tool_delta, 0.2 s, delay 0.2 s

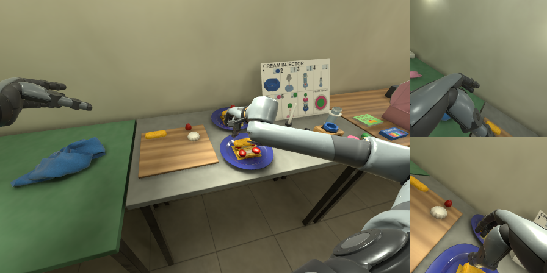R 108 403 547, -8 97 22, -24 -23 94, 46, tips 17 16 123, 26 78 125, 6 78 125, -13 40 67. L -310 171 351, 45 52 73, 83 5 -55, 96, tips 17 13 122, 29 -106 123, 6 -107 125, -18 -107 121. Base. Head -23 39. Camera 503, 0 63 78, 100 0 0

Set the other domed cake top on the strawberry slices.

R589545504480503500501t500500500i500500500m500500500r500500500 L500499500 B500500500
